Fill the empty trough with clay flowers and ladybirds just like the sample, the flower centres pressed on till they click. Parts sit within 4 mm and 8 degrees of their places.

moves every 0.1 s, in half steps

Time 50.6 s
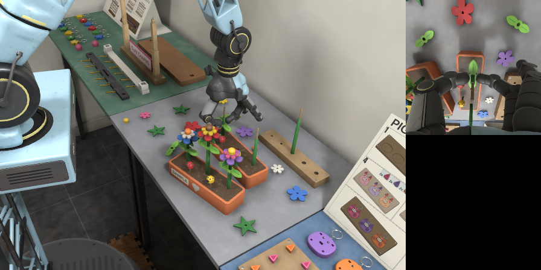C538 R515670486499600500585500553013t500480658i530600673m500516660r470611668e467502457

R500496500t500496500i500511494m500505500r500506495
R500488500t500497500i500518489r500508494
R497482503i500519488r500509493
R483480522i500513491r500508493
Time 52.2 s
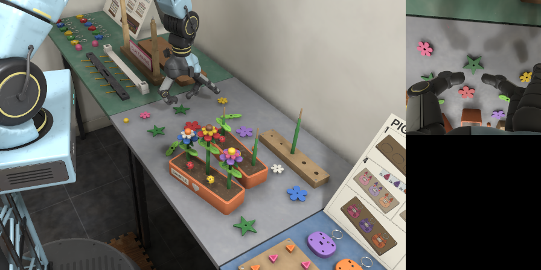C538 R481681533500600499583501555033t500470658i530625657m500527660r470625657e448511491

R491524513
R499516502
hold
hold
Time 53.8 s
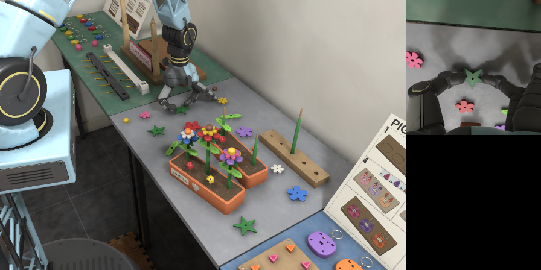C538 R480690535500600500583500555033t500471658i530625657m500527660r470625657e451518497

hold
Rm500495500
Rt500503500m500495500
Rt500498500m500498499
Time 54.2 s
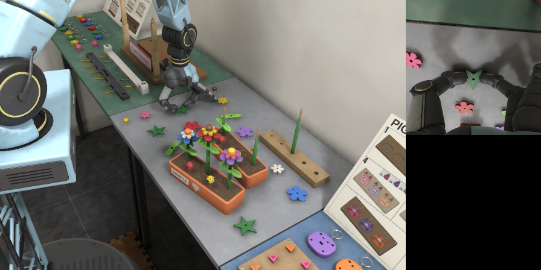C538 R480691535500600500583500555024t500475658i530625657m500523661r470625657e451518497

Rt500500498i500495504m500496497r500496503
R500496500t500501498i500493506m500496497r500493506
R500486500t500504498i500493506m500495498r500493506
R502472499i500492506r500492506
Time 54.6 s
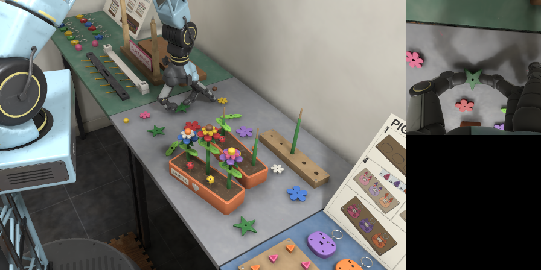C538 R480689535500600500583500555024t500474658i530619662m500521659r470619662e451517496

R503458495i500492506r500492506
R509436487500502500500i500492506r500492506
R516416476500504500500i500492505r500492505
R527414458500508500500i500493504r500494504
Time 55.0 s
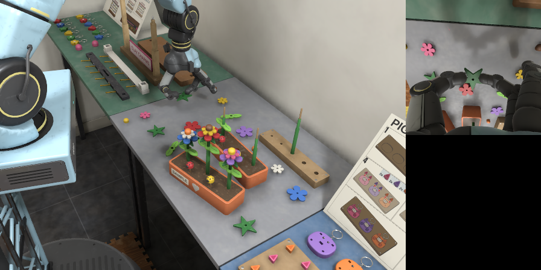C538 R482673532500600500585500553024t500474658i530608670m500522660r470608670e447508488

R541426442500512500500
R552442428498514501500i500494503r500496502
R555454419498516501500
R556462416498516501500
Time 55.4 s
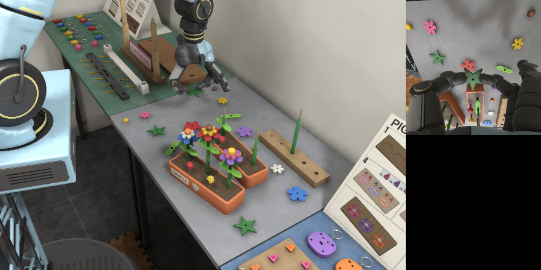C538 R493661516500600500590500544024t500474658i530601673m500522660r470603672e446498474

R556464416500516500500r500497501
R559462418500516500500
R558462416498516501500
R557464418498516501500
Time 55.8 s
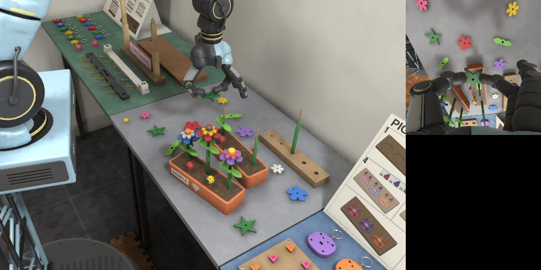C538 R505652498500600500594500533024t500474658i530601673m500522660r470600673e447493462

R554468421500514500500
R548476429500512500500
R537488443498510501500
R524504468
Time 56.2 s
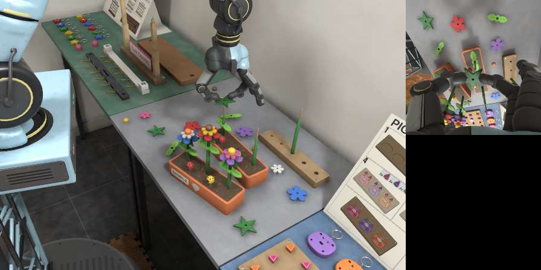C538 R515648484500600500597500525024t500474658i530601673m500522660r470600673e449490454

R509516489499502498500
R503514497
hold
hold
hold
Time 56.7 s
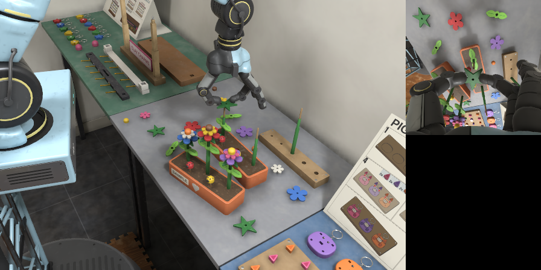C538 R515650484500600500597500524024t500474658i530601673m500522660r470600673e450491454

R498504509501502502500
R497506518503502503500
R497508520504502505500
R498508515503502503500
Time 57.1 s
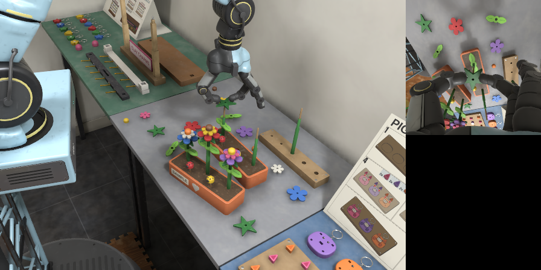C538 R515651487498600502597502523024t500474658i530601673m500522660r470600673e452492454

R498508509
R499510502
R500512500
R501512498
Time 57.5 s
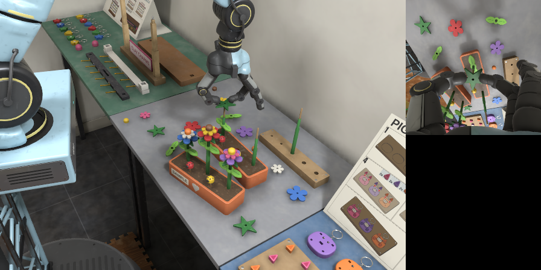C538 R515652488498600502597502523024t500474658i530601673m500522660r470600673e453493455

R500512500
R498512501
R500512500
R499512498
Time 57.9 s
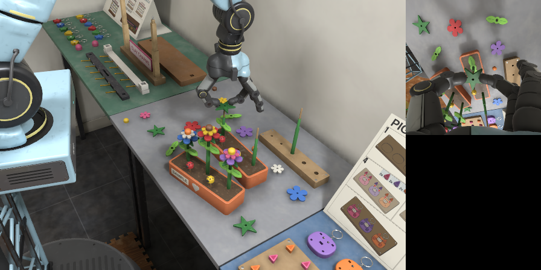C538 R515654488498600502597502523024t500474658i530601673m500522660r470600673e454494456

R500520500
R500530500
R500534500
R500530500
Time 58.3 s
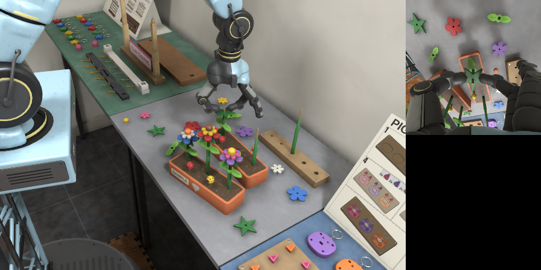C538 R515660487498600502597502523024t500474658i530601673m500522660r470600673e458496458

R500518500
R500506500502500499500
hold
hold
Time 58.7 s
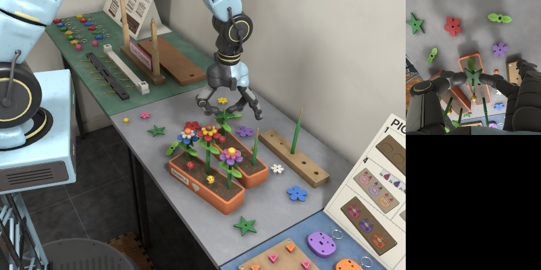C538 R515661487498600503597501523024t500474658i530601673m500522660r470600673e459497458

R500504500t500502499m500496499
Rt500501500m500499500
Rt500499500m500501500
hold
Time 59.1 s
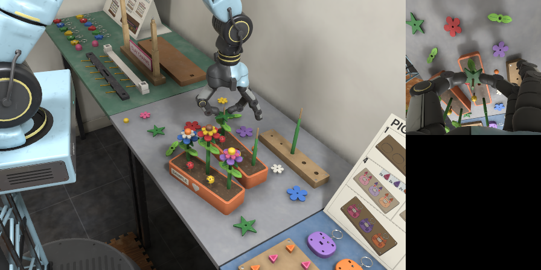C538 R515662488498600503597501523025t500474658i530601673m500522660r470600673e459497458

Rt500498500m500502500
R500498500t500496500i500510494m500505500r500510494
R500490500t500497500i500515491r500515491
R502478499i500516490r500515490
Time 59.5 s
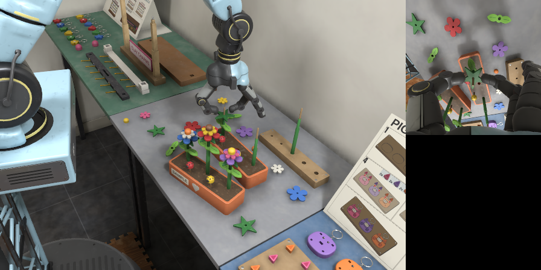C538 R515660488498600503597501523032t500471658i530612667m500526660r470611667e459497457

R503458497i500513491r500512491
R508440491500496500500i500509492r500510493
R522430477499490498500i500506495
R540430461501482496500t500503501i500504496m500498500r500504496
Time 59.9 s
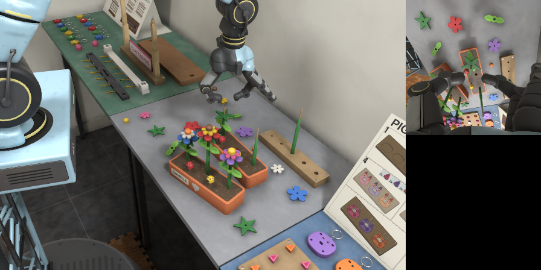C538 R518647484499600503596500528033t500471658i530624658m500527660r470624658e452491452

R559452445500474494500t500502500i500502499m500497499r500501499
R570478433502470493500t500504498i500497503m500493497r500499501
R576500427502468493500t500500499i500502498m500499500r500503497
R578508425502468493500t500502499i500500499m500496499r500502498
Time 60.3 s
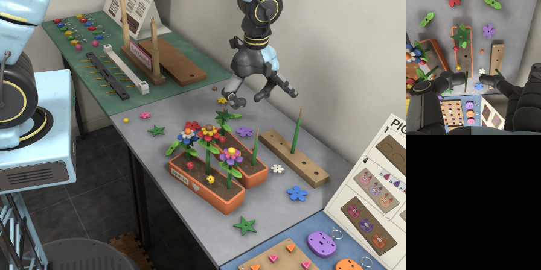C538 R533642470503600505587495549026t500473657i530623658m500523659r470621660e455490442

R576508425503466491500t500500501i500502498m500502501r500504497
R576508425503466491500m500502501r500505496
R576508425506468492500r500503497
R576510427506468492500
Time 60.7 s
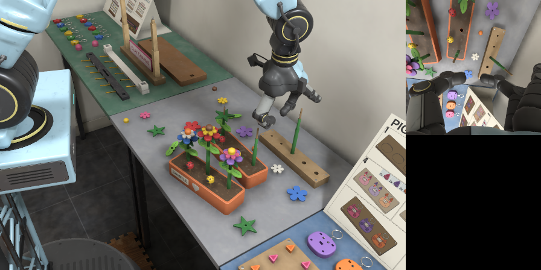C538 R547643456507599508574489566028t500473658i530625657m500524660r470624657e464494431

R576510425506468492500r500501499
R576510425506468492500e537522441
R574520428506468492500
R570534433507470494500
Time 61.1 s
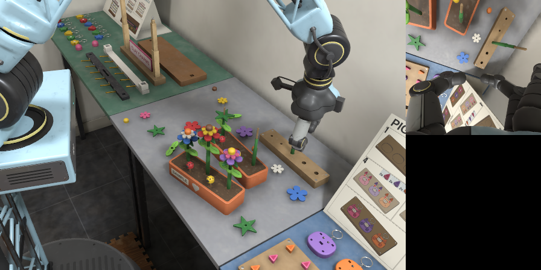C538 R565646439509598515553483583028t500473658i530625657m500524660r470623658e474500418

R556558444505476494500
R542580458505482494500
R523596480503490497500
R510600491
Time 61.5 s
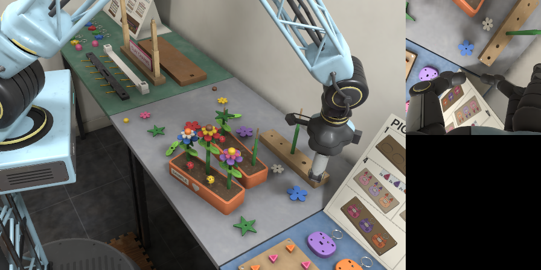C538 R573663431508598519542479588028t500473658i530625657m500524660r470623658e487512408

R500590500
R499572502499500498500
R498548501
R500530500
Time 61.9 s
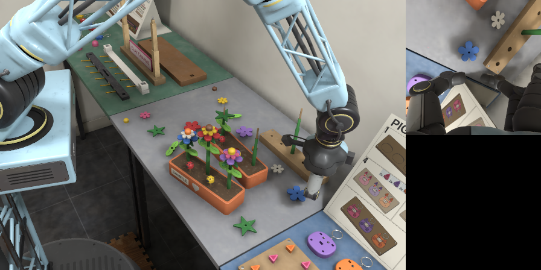C538 R573677431509598519542479588028t500473658i530625657m500524660r470623658e495521406

R500514500
hold
hold
Ri500499501r500501499
Rt500514503i500485512m500497506r500488509
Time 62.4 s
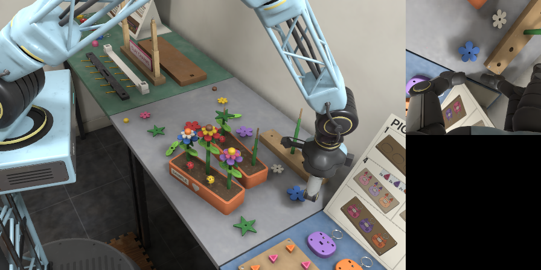C538 R573678431509598519542479588028t500473658i530625657m500524660r470623658e495522406

Rt500532512i500450529m500493519r500456526
Rt500552509i500416532m500489525r500421530
Rt500563495i500409520m500491520r500414519
Rt500549487i500437506m500490509r500447506
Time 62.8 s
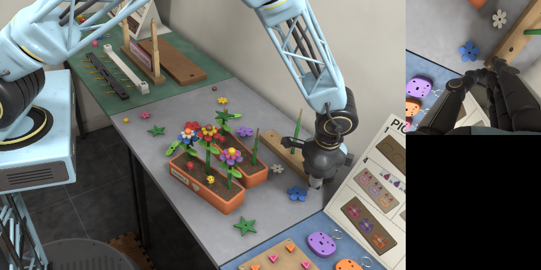C538 R573678431509598519542479588000t500518676i530537692m500532690r470535692e495522406

Rr500477500
Rt500523483i500486498m500486500r500490499
Rt500514489i500488495m500477495r500488495
Rt500501494i500488482m500469481r500486482
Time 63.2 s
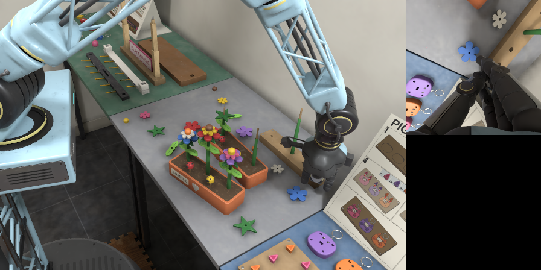C538 R573678431509598519542479588000t500524674i530511687m500538691r470511688e495522406

Rt500487499i500494461m500472458r500489459
Rt500474502i500506452m500479448r500505450
Rt500475504i500512463m500481457
Rt500476508i500510482m500481465r500511485
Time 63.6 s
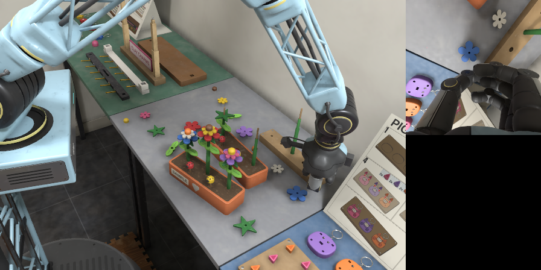C538 R573678431509598519542479588000t500504673i530511636m500519643r470510636e495522406

Rt500489503i500505494m500495486r500506497
Rt500495502m500499494r500504497
Rt500498502
R498494501m500498498
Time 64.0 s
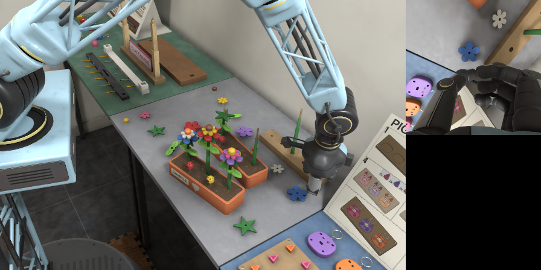C538 R573678431509598519542479588000t500498675i530514633m500517634r470514633e495522406

R498490501t500501501r500500499
R499508498
R499536498m500499499
R500552500t500501500
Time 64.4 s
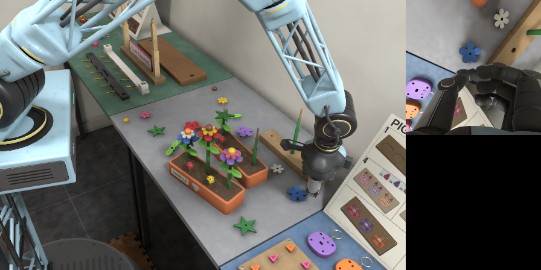C538 R573681431509598519542479588000t500499676i530514633m500516633r470514633e496523406

R501550502m500499499
R501536502t500501500m500499499
R500524500
R496512501
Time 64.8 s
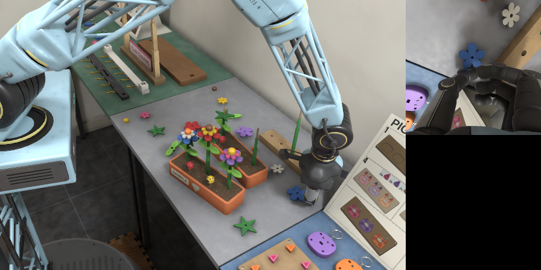C538 R573688431509598519542479588000t500499676i530514633m500515632r470514633e500528405

R491504505
R487502506
R485502506
R483502507
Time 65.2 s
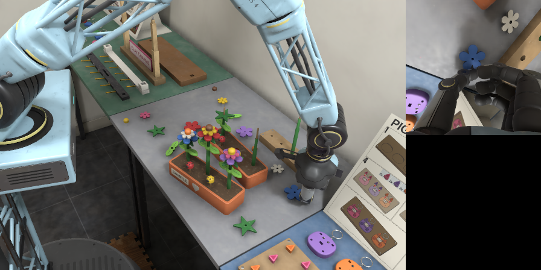C538 R570688432509598519542479588000t500500675i530514633m500515632r470514633e499527406

R484502509t500500501
R486502508
R485502506
R487502504
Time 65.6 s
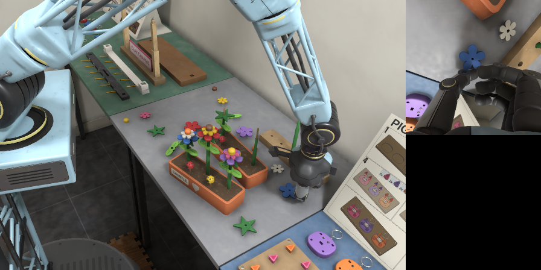C538 R567688434509598519542479588000t500500676i530514633m500515632r470514633e499526406

R489502505
R496494501
R502482499
R505466496
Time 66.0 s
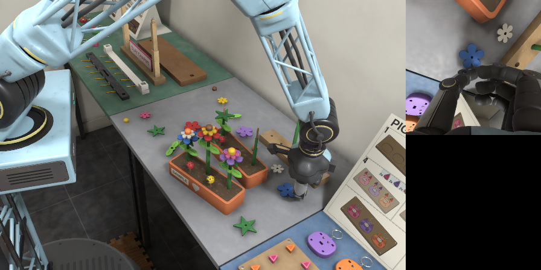C538 R566685434509598519542479588000t500500676i530514633m500515632r470514633e497524407

R504458499
R500466500
R500478500
R500490500
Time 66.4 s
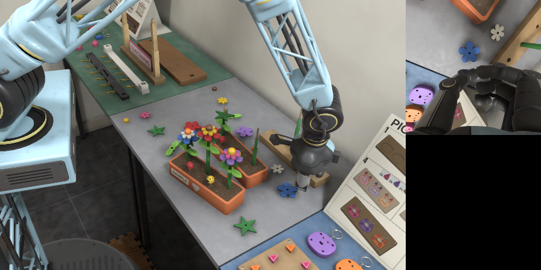C538 R567678434509598519542479588000t500500676i530514633m500515632r470514633e494519407

hold
hold
hold
Rt500496502i500502505m500501505r500502505
Rt500474508i500520529m500511526r500520529
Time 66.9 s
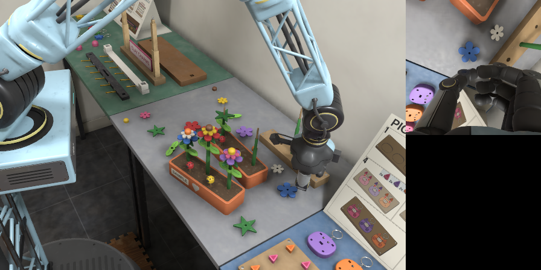C538 R567678434509598519542479588000t500499677i530515634m500515633r470515634e493519407

Rt500444509i500560543m500540544r500560543
Rt500430502i500596521m500560538r500596521
Rt500437495i500579501m500561518r500579501
Rt500460493i500547485r500547485
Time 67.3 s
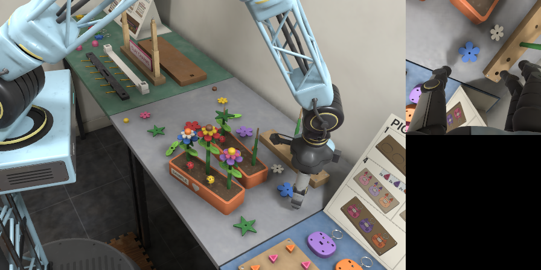C538 R567678434509598519542479588130t500427683i530610668m500581680r470610668e493519407

Rt500473492i500517490r500517490
Rt500485494i500510492m500505499r500510492
Ri500508494r500508494
R499494498t500499498m500497500
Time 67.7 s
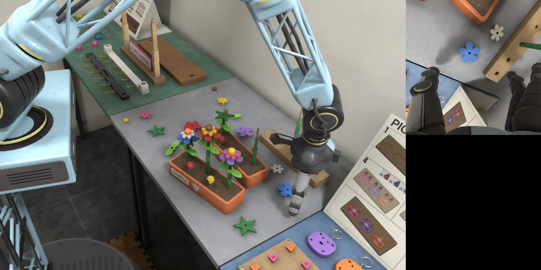C538 R567678434509598519542479588152t500409676i530624657m500590678r470624657e493519407

R496480495t500505499m500493500
R495456491t500508500m500490500
R494426485t500510499m500490499e449444505
R492406481t500510499m500490499
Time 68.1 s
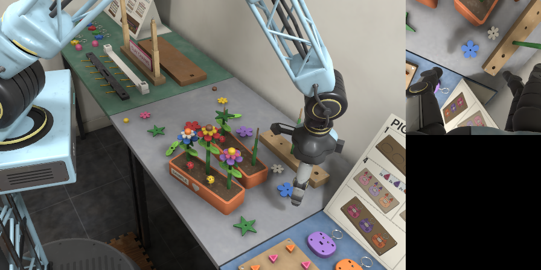C538 R566665432509598519542479588135t500419676i530625657m500577678r470625657e488513407

R490396482500502500500t500508500m500490500
R489406484499510502500t500507500m500490500
R491426490499524502500t500506500m500489500
R493450496499534502500t500507500m500489500
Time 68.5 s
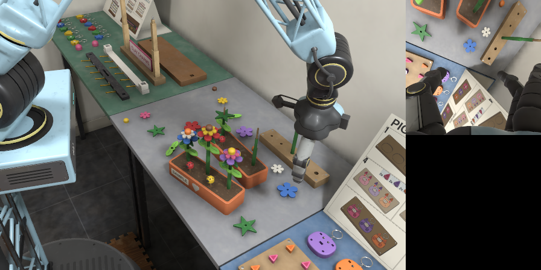C538 R564647429511598517553480582114t500427676i530625657m500564678r470625657e475501409

R496470499497538503500t500507500m500489500
R494482502497538503500t500508500m500489500
R495488504497538503500t500508500m500488500
R495490504497538503500t500509500m500488497
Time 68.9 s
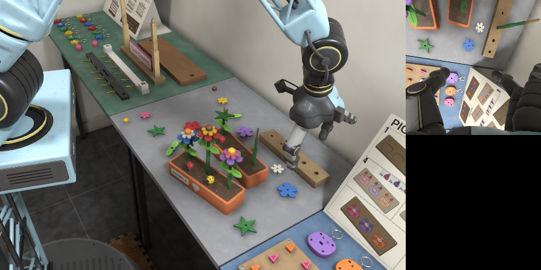C538 R562642429513598512575482564092t500436676i530625657m500551678r470625657e470497416

R497492503499536502500t500509500m500488492
R497496505499536502500t500509499m500489487
R497498503497538503500t500509500m500495493
R497498505497538503500t500509500m500496493
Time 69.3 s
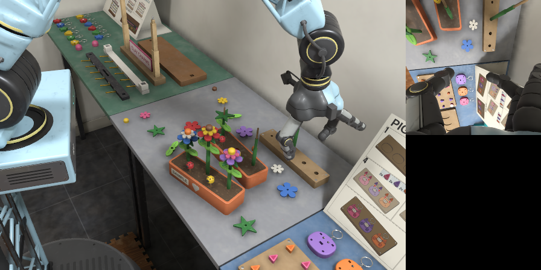C538 R562641430514599507590484541069t500446676i530625657m500538667r470625657e468495423

R498500507499536502500t500510496m500498495
R497500505499536502500t500511490m500498495
R497502505499536502500t500511486
R498502507499536502500t500509492i500499500m500497499
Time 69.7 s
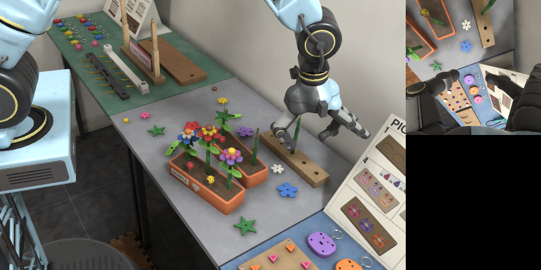C538 R561641431514599503598486515053t500460666i530625657m500535661r470625657e467495430

R498504507499538502500t500506501i500497503m500491497r500497503
R497504505499538502500t500498500i500500499m500501500r500499500
R497504505499536504500t500500495m500503501
R499504504499536504500i500505496r500502498
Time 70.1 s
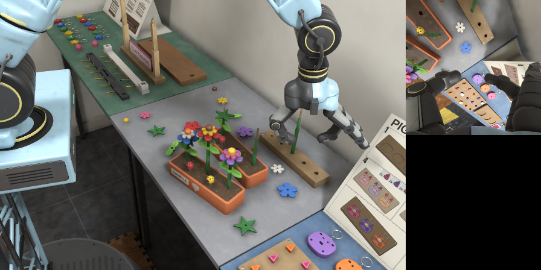C538 R561641432511599499599489488048t500463662i530620661m500534661r470623658e467496436

R498504507499538502500
R498506507501538502500
R497506505501536502500
R499508504501536504500
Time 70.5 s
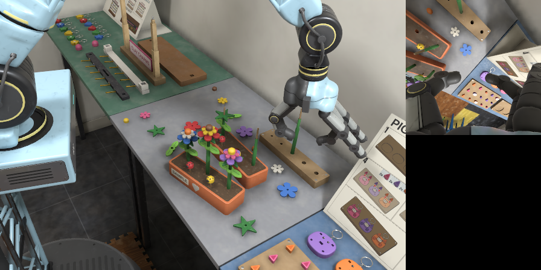C538 R560642433509600497593490463049t500462660i530623658m500535662r470625656e468498442

R498506507501536504500
R498506507501538502500
R497508505501538502500
R497510505501536502500
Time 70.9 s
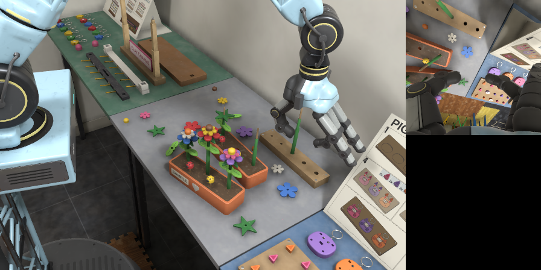C538 R560643434506600495577492436050t500462660i530623658m500535662r470625657e469500447

R499510504501536502500
R497510505502538501500
R498510507503538503500
R498512507503536503500
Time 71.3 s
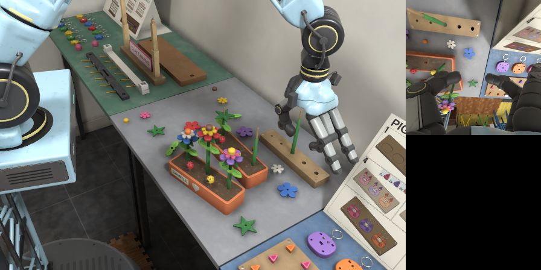C538 R559644436503600496556495417050t500462660i530623658m500535662r470625657e470502451

R499514504502536501500
R497514505502536501500e499508523
R497516505502538501500e499510523
R499520504502538501500
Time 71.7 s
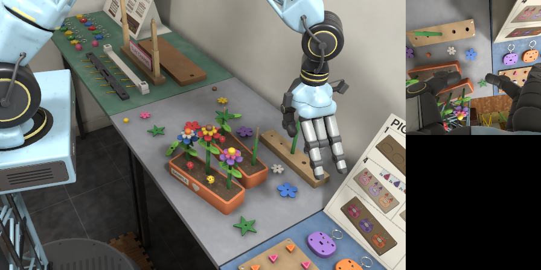C538 R559648437501600497531497405050t500462660i530623658m500535662r470625657e471505456

R499522504502536501500
R497524505502536499500
R497530505502538499500
R497546505502536499500
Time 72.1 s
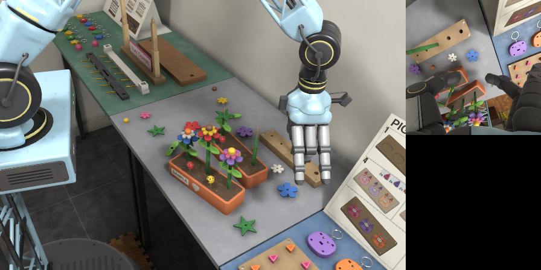C538 R558653438500600499503499400050t500462660i530623658m500535662r470625657e474509460

R499566504502532499500
R499588502502524499500
R499602502
R500602500
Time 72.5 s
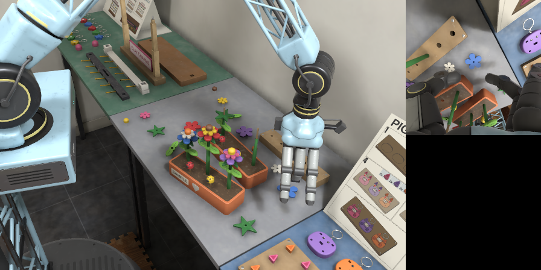C538 R558672439500600500489500401050t500462660i530623658m500535662r470625657e482518462

R500590500
R498566499
R499544498
R498524501500500500500
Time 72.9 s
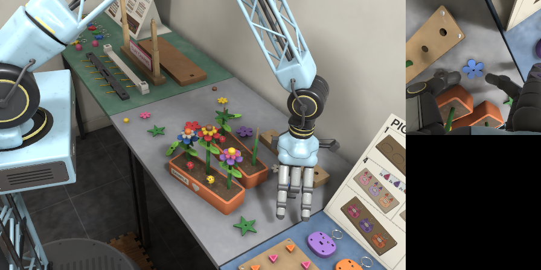C538 R558684438500600500490500401050t500462660i530623658m500535662r470625657e490526462

R500510500
hold
hold
hold
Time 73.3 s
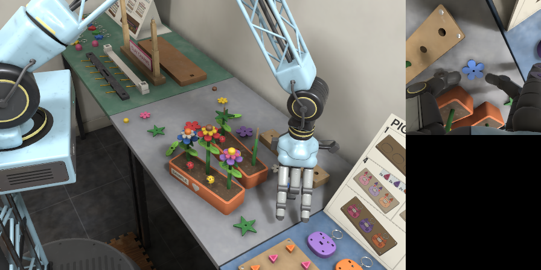C538 R558685439500600500490500401050t500462660i530623658m500535662r470625657e490527462

R500514500
R500526500
R502530499
R500524500t500502498i500501499m500499498
